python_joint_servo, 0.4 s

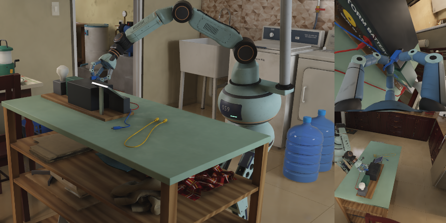R joints 45 48 70 67 42 -35, 599 -427 123, 71 6 -70, 43 -83 36, 17, tips 0 -12 133, 25 14 133, -7 4 133. Torso joints 255. Base. Camera 1652 1353 565, -63 -73 -28, -76 65 3
arm.servo_j([0.785, 0.842, 1.223, 1.163, 0.734, -0.618])
arm.gripper.move(0.017)
arm.move_thumb(0.000, -0.012, 0.133)
arm.move_index(0.025, 0.014, 0.133)
arm.move_middle(-0.007, 0.004, 0.133)
torso.move(0.255)
base.move(0.000, 0.000, 0.000)

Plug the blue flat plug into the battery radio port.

arm.servo_j([0.784, 0.843, 1.221, 1.161, 0.734, -0.615])
arm.gripper.move(0.012)
arm.move_thumb(0.000, -0.005, 0.132)
arm.move_index(0.024, 0.014, 0.132)
arm.move_middle(-0.007, 0.004, 0.132)
